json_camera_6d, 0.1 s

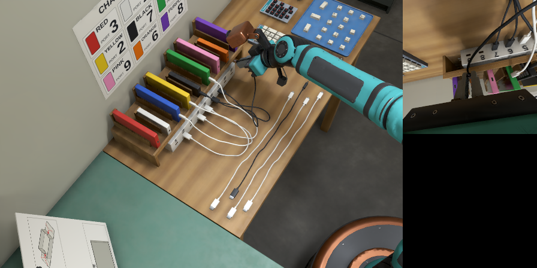R 132 -229 1369, -55 0 83, -56 74 -37, 8. Camera 1199, -6 -48 -87
{"arm": {"position": [0.132, -0.229, 1.369], "rotation": [0.616, 0.674, 0.409, -0.564, 0.739, -0.368], "gripper": 0.008}}

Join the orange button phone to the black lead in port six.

{"arm": {"position": [0.121, -0.234, 1.376], "rotation": [0.613, 0.674, 0.411, -0.565, 0.738, -0.369], "gripper": 0.000}}
